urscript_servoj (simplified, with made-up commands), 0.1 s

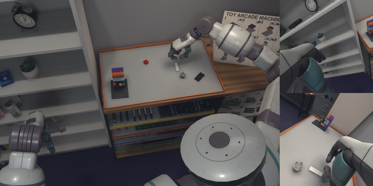R joints 126 62 -81 91 115 -69 -42, 779 -316 80, 1 3 -100, 37 93 3, 3, tips 25 41 132, 27 75 134, 9 54 92. L joints 53 91 21 120 91 -90 31, 561 473 274, 0 0 -100, -100 0 0, 119, tips 21 14 152, 30 -130 154, 6 -130 154. Torso joints 271. Camera 28 340 1183, 49 -26 -83, -47 -88 0
right: servoj([2.1967, 1.0853, -1.4056, 1.5933, 2.0079, -1.2030, -0.7309])
right: rq_move(250)
right: set_thumb([0.025, 0.041, 0.132])
right: set_index([0.027, 0.075, 0.134])
right: set_middle([0.009, 0.054, 0.092])
left: servoj([0.9253, 1.5910, 0.3620, 2.1024, 1.5893, -1.5641, 0.5391])
left: rq_move(0)
left: set_thumb([0.021, 0.014, 0.152])
left: set_index([0.030, -0.130, 0.154])
left: set_middle([0.006, -0.130, 0.154])
set_torso([0.271])

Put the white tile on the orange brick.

right: servoj([2.1760, 1.0990, -1.4048, 1.6141, 1.9962, -1.1706, -0.7307])
right: rq_move(245)
right: set_thumb([0.024, 0.040, 0.133])
right: set_index([0.026, 0.077, 0.135])
right: set_middle([0.009, 0.054, 0.094])
left: servoj([0.9249, 1.5925, 0.3619, 2.1028, 1.5899, -1.5631, 0.5398])
